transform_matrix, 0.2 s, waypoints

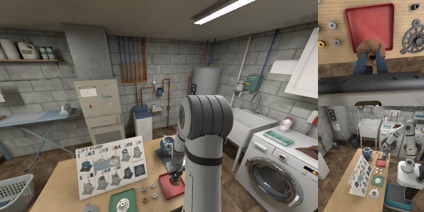R 381 -106 130, 0 0 -100, 0 -100 0, 21. Base. Camera 11 121 780, 87 -29 -39, -32 -95 0
matrix: 1.000 0.002 0.000 0.381 0.002 -1.000 0.005 -0.106 0.000 -0.005 -1.000 0.130; gripper: 0.021
base: 0.000 0.000 0.000

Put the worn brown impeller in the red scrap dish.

matrix: 1.000 0.003 0.000 0.393 0.003 -1.000 0.005 -0.108 0.000 -0.005 -1.000 0.113; gripper: 0.000
base: 0.000 0.000 -0.001
